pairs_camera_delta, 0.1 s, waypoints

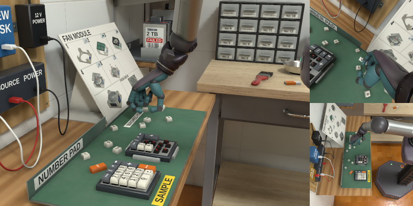R -24 33 972, 5 99 15, -98 2 20, 11, tips 17 29 107, 17 66 108, 7 44 74, -10 40 66, -21 39 59. Base. Camera 398, 1 -95 -33

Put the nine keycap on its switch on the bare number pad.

position x=-1 y=-1 z=+32 rotation rx=-1.8 ry=+15.1 rz=+6.3 grip=+1 thumb thumb_x=+0 thumb_y=+0 thumb_z=+0 index index_x=+0 index_y=+0 index_z=+1 middle middle_x=+0 middle_y=+0 middle_z=-1 ring ring_x=+0 ring_y=+0 ring_z=+0 little little_x=+0 little_y=+0 little_z=-1 | base forward=+0 left=+0 turn_left=+0.0
